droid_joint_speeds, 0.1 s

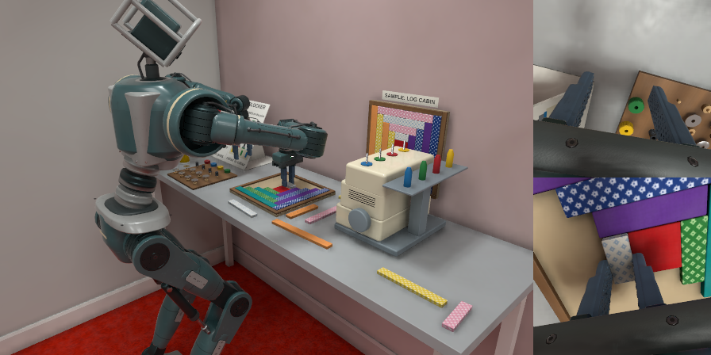R joints 74 27 -89 91 76 -85 -25, 467 -88 36, 0 0 -100, -100 0 0, 23. L joints 92 41 -103 106 -91 78 -21, 440 158 92, 0 -1 -100, -100 -7 0, 59. Torso joints 320. Base. Camera -463 -1154 610, 57 73 -36, 78 -62 -3

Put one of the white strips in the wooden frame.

[-0.01, 0.03, 0.01, 0.04, -0.01, 0.01, 0.00, 0.69, 0.00, 0.00, 0.00, 0.00, 0.00, 0.00, 0.00, 0.46, 0.001, 0.000, 0.000, 0.00]
